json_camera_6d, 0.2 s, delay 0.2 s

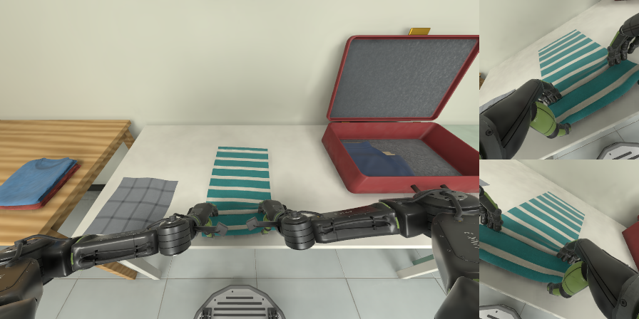R 81 217 602, -20 67 72, 1 -73 68, 58, tips 15 10 125, 21 83 125, 4 83 126, -13 83 121, -28 86 109. L -92 224 592, 20 67 72, -1 73 -68, 57, tips 15 -10 124, 21 -83 125, 4 -83 126, -12 -84 122, -28 -86 109. Base. Head 0 46. Camera 624, 0 -70 -72
{"right": {"position": [0.081, 0.217, 0.602], "rotation": [-0.980, -0.142, -0.143, 0.006, -0.731, 0.683], "gripper": 0.058, "thumb": [0.015, 0.010, 0.125], "index": [0.021, 0.083, 0.125], "middle": [0.004, 0.083, 0.126], "ring": [-0.013, 0.083, 0.121], "little": [-0.028, 0.086, 0.109]}, "left": {"position": [-0.092, 0.224, 0.592], "rotation": [0.980, -0.129, -0.153, -0.010, 0.734, -0.679], "gripper": 0.057, "thumb": [0.015, -0.010, 0.124], "index": [0.021, -0.083, 0.125], "middle": [0.004, -0.083, 0.126], "ring": [-0.012, -0.084, 0.122], "little": [-0.028, -0.086, 0.109]}, "base": [0.000, 0.000, 0.000], "head": [0.001, 0.801]}

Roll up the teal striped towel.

{"right": {"position": [0.081, 0.233, 0.611], "rotation": [-0.980, -0.125, -0.156, 0.005, -0.795, 0.607], "gripper": 0.057, "thumb": [0.015, 0.012, 0.125], "index": [0.021, 0.081, 0.125], "middle": [0.004, 0.082, 0.125], "ring": [-0.012, 0.082, 0.121], "little": [-0.028, 0.086, 0.109]}, "left": {"position": [-0.091, 0.241, 0.602], "rotation": [0.980, -0.120, -0.161, -0.002, 0.796, -0.605], "gripper": 0.057, "thumb": [0.015, -0.012, 0.125], "index": [0.021, -0.082, 0.125], "middle": [0.004, -0.082, 0.125], "ring": [-0.013, -0.083, 0.122], "little": [-0.028, -0.084, 0.109]}, "base": [0.000, 0.000, 0.000], "head": [0.001, 0.799]}
